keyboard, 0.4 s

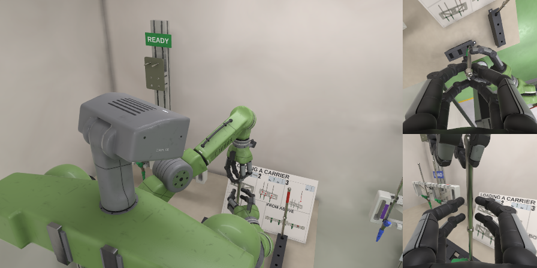R 164 733 894, -15 -1 99, 99 -1 15, 19, tips 18 -17 146, 18 18 147, -18 17 147, -18 -17 147. L 151 645 884, 0 100 0, 68 0 -74, 5, tips 19 9 146, 18 -12 147, -18 -5 145, -18 5 145. Base. Camera 1056, 1 46 89, 100 -2 0

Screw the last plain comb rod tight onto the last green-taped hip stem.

L> a4 w14 e46 x5
